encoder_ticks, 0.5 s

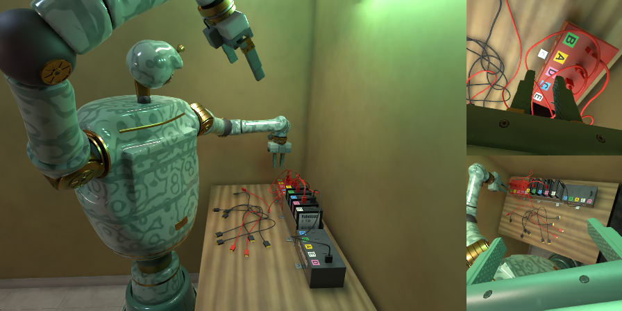R joints 145 25 -87 86 -65 89 -5, 368 21 690, 11 62 -78, 80 -52 -29, 110. L joints -35 64 49 86 114 -119 -32, 241 654 190, -2 -9 -100, 75 66 -7, 26. Torso joints 364. Base. Camera 645 -542 700, -46 82 -34, 88 48 -2
3698,2329,1056,3026,1305,3060,1991,110,1647,2771,2606,3023,3349,698,1686,26,364,0,0,2048

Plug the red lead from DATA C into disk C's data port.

3699,2330,1056,3027,1305,3059,1991,110,1543,2746,2556,3131,3214,695,1918,26,364,0,0,2048
